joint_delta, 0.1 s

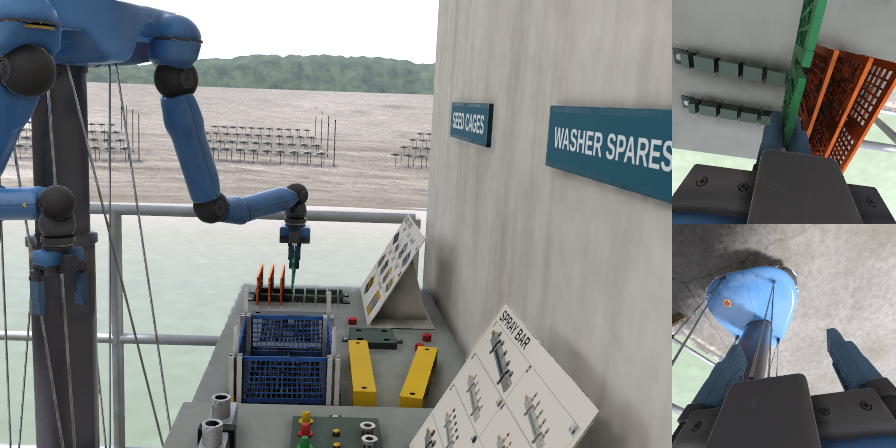R joints 0 -46 143 0 -97 0, 165 -215 995, 0 0 -100, 0 -100 0, 94. L joints 78 12 87 0 -99 -133, 170 636 934, 0 0 -100, -82 -57 0, 9. Torso joints 831. Base. Camera 1493 -1158 1459, -54 83 -17, 83 55 4

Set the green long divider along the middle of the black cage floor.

R504500500500500496500 L455455571500473545491 B500500500
